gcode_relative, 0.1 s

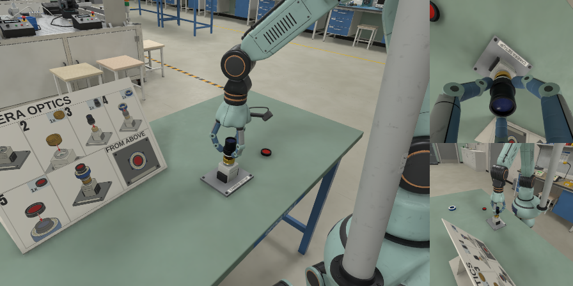R 306 245 112, 0 0 -100, -46 89 0, 34, tips 0 -23 146, 23 14 146, -22 13 146. Base. Camera -250 598 551, 74 -40 -54, -45 -89 5

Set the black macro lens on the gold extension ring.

G91 G1 X0.0 Y0.0 Z-1.9 A0.0 B0.0 C-0.3 S19.2
